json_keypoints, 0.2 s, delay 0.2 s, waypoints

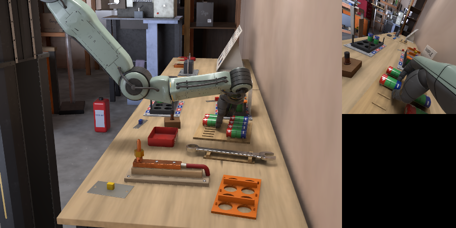R 548 319 34, -28 11 -95, -17 97 16, 15, tips 20 33 149, 20 81 150, 8 53 89, -13 49 79. Base. Camera 916 -1054 513, -36 88 -31, 92 38 0
{"arm": {"points": [582.0, 306.6, 148.5, 551.5, 302.5, 31.2, 545.5, 336.5, 36.8], "thumb": [19.5, 33.0, 149.2], "index": [20.1, 81.4, 150.0], "middle": [8.1, 52.7, 89.3], "ring": [-13.3, 48.5, 79.3]}, "base": [0.0, 0.0, 0.000]}

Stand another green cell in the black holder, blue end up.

{"arm": {"points": [582.2, 307.9, 150.6, 550.3, 309.8, 34.5, 546.6, 329.2, 37.5], "thumb": [21.5, 51.3, 144.6], "index": [22.5, 65.6, 146.2], "middle": [8.1, 52.7, 85.4], "ring": [-13.3, 48.5, 75.3]}}
